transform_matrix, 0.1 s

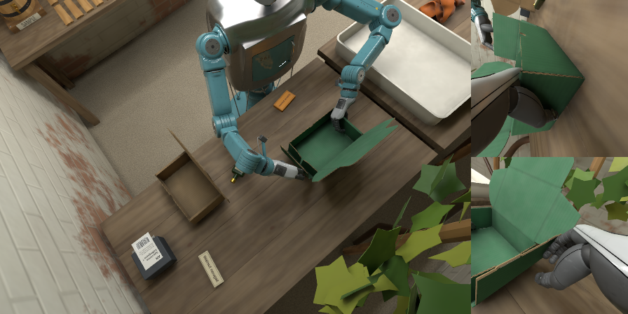R 610 -191 905, -10 42 -90, 85 50 14, 30, tips 15 24 125, 22 69 125, 4 69 126. L 534 116 802, 53 9 -84, -27 96 -7, 3, tips 11 -38 123, 22 -54 124, 4 -57 124. Base. Camera 855 -440 1927, -36 8 -93, 48 87 -11
right matrix: -0.514 0.852 -0.099 0.610 0.755 0.504 0.419 -0.191 0.407 0.141 -0.902 0.905; gripper: 0.030; thumb: 0.015 0.024 0.125; index: 0.022 0.069 0.125; middle: 0.004 0.069 0.126
left matrix: -0.803 -0.268 0.532 0.534 -0.261 0.961 0.090 0.116 -0.536 -0.067 -0.842 0.802; gripper: 0.003; thumb: 0.011 -0.038 0.123; index: 0.022 -0.054 0.124; middle: 0.004 -0.057 0.124
base: 0.000 0.000 0.000

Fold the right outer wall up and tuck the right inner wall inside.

right matrix: -0.601 0.795 -0.083 0.604 0.696 0.571 0.435 -0.179 0.394 0.203 -0.896 0.904; index: 0.022 0.070 0.125
left matrix: -0.799 -0.266 0.540 0.533 -0.254 0.962 0.099 0.118 -0.546 -0.058 -0.836 0.791; gripper: 0.000; thumb: 0.020 -0.072 0.106; index: 0.020 -0.033 0.114; middle: 0.005 -0.046 0.119
